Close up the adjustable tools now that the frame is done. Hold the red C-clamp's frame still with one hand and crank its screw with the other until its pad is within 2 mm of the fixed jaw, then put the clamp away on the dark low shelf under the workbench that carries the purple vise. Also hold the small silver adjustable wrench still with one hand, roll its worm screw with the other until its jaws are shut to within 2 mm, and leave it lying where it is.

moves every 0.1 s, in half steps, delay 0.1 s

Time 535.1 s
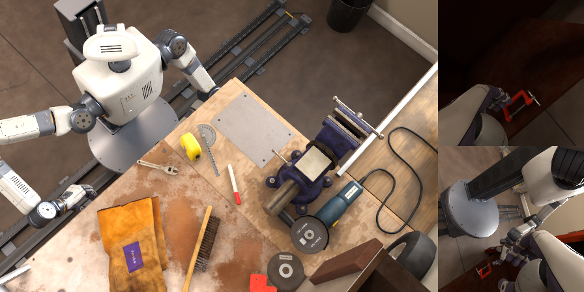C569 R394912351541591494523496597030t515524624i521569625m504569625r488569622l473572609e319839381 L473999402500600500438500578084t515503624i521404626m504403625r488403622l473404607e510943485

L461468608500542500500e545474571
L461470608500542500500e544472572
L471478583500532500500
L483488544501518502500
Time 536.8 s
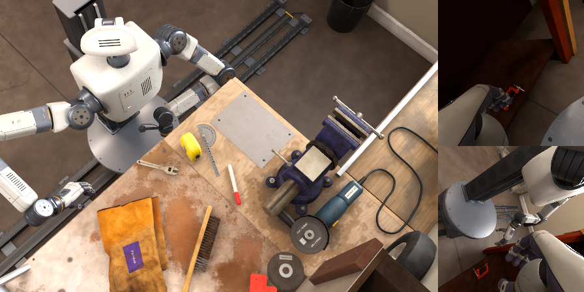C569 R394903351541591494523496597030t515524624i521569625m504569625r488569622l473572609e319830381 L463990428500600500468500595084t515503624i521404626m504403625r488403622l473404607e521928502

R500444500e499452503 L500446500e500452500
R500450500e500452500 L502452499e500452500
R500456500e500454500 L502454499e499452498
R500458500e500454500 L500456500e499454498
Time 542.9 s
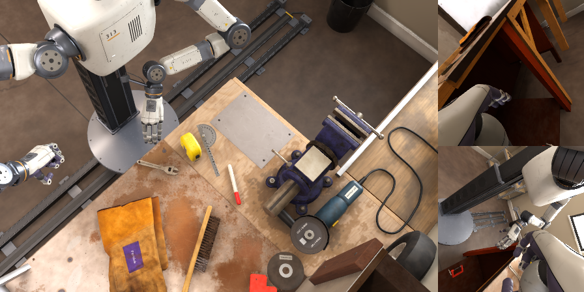C569 R394817351540591494523496597020t517523606i517574608m507543575r490540567l479539559e319744381 L452885415503598483513517598096t515512623i521396625m504394625r488393621l472398604e526836489

Rt500499500i500497500 L470428466488536494500e524462440
L471416463489530496500e519458429
L472404460492526497500e518452422
Rt500506498i501492497m500500498r500500498l500500499 L473396462492524497500e515448424
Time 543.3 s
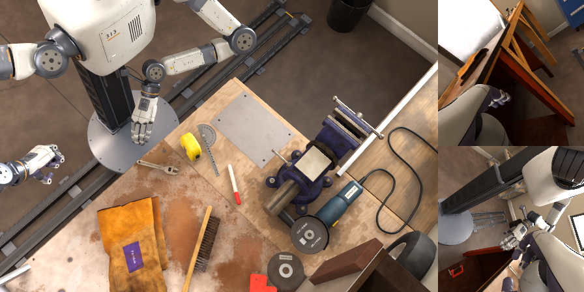C569 R394817351540591494523496597018t517523606i517569608m507543575r490540567l479539559e319744381 L446870408502597475535523591096t515512623i521396625m504394625r488393621l472398604e530830478

Rt500502499i500498499m500500499r500500499l500499500 L476394463492524497500e514440422
Rt500501501i500501501 L476396465490524498500e514432427
Rt500499501m500500501l500500501 L481396460489524496500
L489396454489526496500
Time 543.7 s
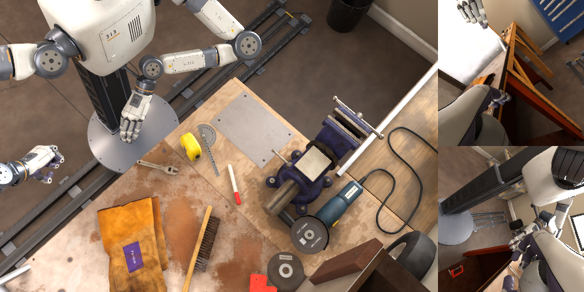C569 R394817351540591494523496597014t517526606i517567607m507543573r490540565l479539559e319744381 L442853402499595470547526584096t515512623i521396625m504394625r488393621l472398604e533819464

L501404446492524497500
L521418432495518498500
R513504505 L540436421497510499500
R544514514 L557456415m500499500e526422499
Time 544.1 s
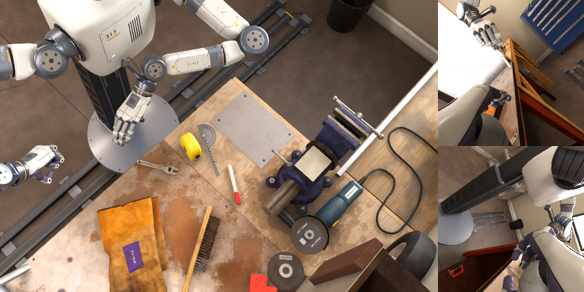C569 R394817351541591494523496597015t517526606i517568608m507543574r490540566l478539560e319744381 L442833390497594465561529574096t515512623i521396625m504394625r488393621l472398604e536802454

R576524524 L567472413e519434502
R592530529 L573486412e515442504
R592530529 L578494414e511452504
R590528530 L581502415
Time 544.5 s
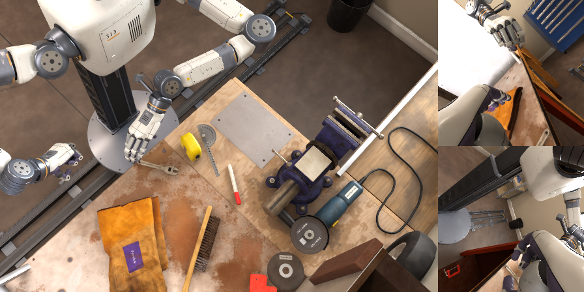C569 R406821355540591494523497597015t517526606i517568608m507543574r490540566l478539560e321748374 L453828375496594465562530573096t515512623i521396625m504394625r488393621l472398604e540788454

R590528530 L582510421
R593530531 L583520423
R593532531 L574524436
R592534529 L545516461
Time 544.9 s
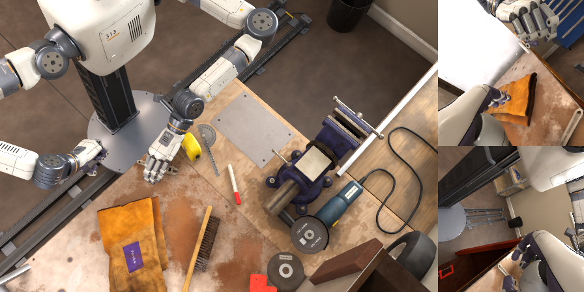C569 R425827361540591494523497597015t517526606i517568608m507543574r490540566l478539560e328760360 L470830358496594465562530573096t515512623i521396625m504394625r488393621l472398604e541781454

R587538529
R584544531
R581550530
R577554527
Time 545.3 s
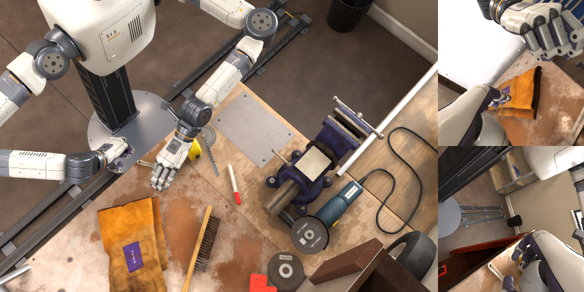C569 R442835367540591494523496597015t517526606i517568608m507543574r490540566l478539560e338780349 L474831355496594465562530573096t515512623i521396625m504394625r488393621l472398604e541779453

R566550522
R540532514
R514512507
hold
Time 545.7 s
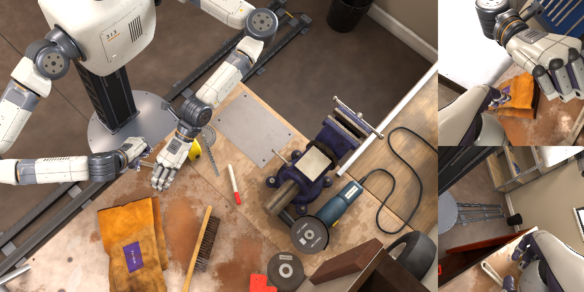C569 R453843370540591494523496597015t517526606i517568608m507543574r490540566l478539560e350796344 L474832355496594465561530573096t515512623i521396625m504394625r488393621l472398604e541779453

hold
hold
Lt500502499i500495498
Lt500509496i500487494m500493497r500497499l500496498
